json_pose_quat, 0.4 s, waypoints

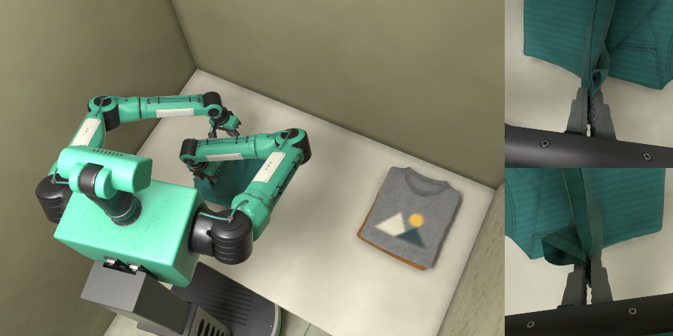R 397 1 181, -3 -17 -98, -18 -97 18, 6. L 591 -31 183, -5 -26 -97, 17 95 -26, 5. Base. Camera -221 -542 1792, 39 23 -89, 26 -96 -13
{"right": {"position": [0.397, 0.001, 0.181], "rotation": [0.088, 0.992, -0.089, -0.008], "gripper": 0.006}, "left": {"position": [0.591, -0.031, 0.183], "rotation": [0.012, -0.086, -0.988, 0.131], "gripper": 0.005}, "base": [0.000, 0.000, 0.000]}

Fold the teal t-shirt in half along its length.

{"right": {"position": [0.402, 0.029, 0.135], "rotation": [0.097, 0.991, -0.090, -0.004], "gripper": 0.007}, "left": {"position": [0.596, -0.003, 0.137], "rotation": [0.011, -0.085, -0.988, 0.132], "gripper": 0.000}}
